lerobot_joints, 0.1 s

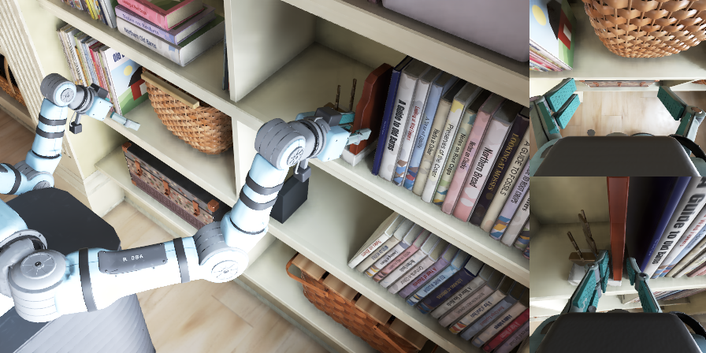R joints 79 35 78 30 -96 -5, 606 -441 1049, 88 -7 -48, -8 -100 0, 30. L joints 36 0 114 0 -111 0, 535 211 753, 61 0 -79, 0 -100 0, 120. Torso joints 101. Camera -68 -784 1761, 51 42 -75, 63 -77 0
{"right_j1.pos": 78.9, "right_j2.pos": 35.1, "right_j3.pos": 78.4, "right_j4.pos": 29.8, "right_j5.pos": -96.4, "right_j6.pos": -4.9, "right_grip.pos": 25, "left_j1.pos": 35.8, "left_j2.pos": -0.1, "left_j3.pos": 113.8, "left_j4.pos": -0.1, "left_j5.pos": -111.1, "left_j6.pos": -0.1, "left_grip.pos": 100, "t1.pos": 100.8}

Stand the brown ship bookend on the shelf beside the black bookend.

{"right_j1.pos": 82.9, "right_j2.pos": 31.5, "right_j3.pos": 68.0, "right_j4.pos": 25.1, "right_j5.pos": -90.0, "right_j6.pos": -9.1, "right_grip.pos": 25, "left_j1.pos": 35.8, "left_j2.pos": -0.1, "left_j3.pos": 113.8, "left_j4.pos": -0.1, "left_j5.pos": -111.1, "left_j6.pos": 0.0, "left_grip.pos": 100, "t1.pos": 100.8}
